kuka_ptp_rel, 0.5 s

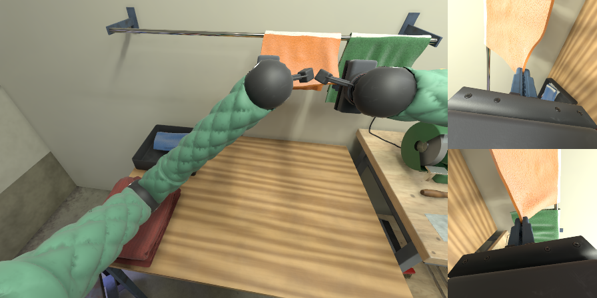R joints 109 70 -102 142 28 -80 -2, 675 -311 1297, 93 -14 -34, 33 -5 94, 3. L joints 52 4 -48 126 -5 -105 -47, 704 -116 1298, 93 -14 -34, -34 5 -94, 3. Torso joints 765. Base. Head 0 41. Camera 146 -6 1532, 75 0 -66, 0 -100 0

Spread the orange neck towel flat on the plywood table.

R: PTP_REL {A1 4.94, A2 -0.31, A3 1.89, A4 -0.04, A5 13.40, A6 -1.94, A7 -3.33}
R: GRIP(0.1)
L: PTP_REL {A1 8.73, A2 2.34, A3 -1.97, A4 0.23, A5 13.84, A6 -8.27, A7 8.23}
L: GRIP(0.0)
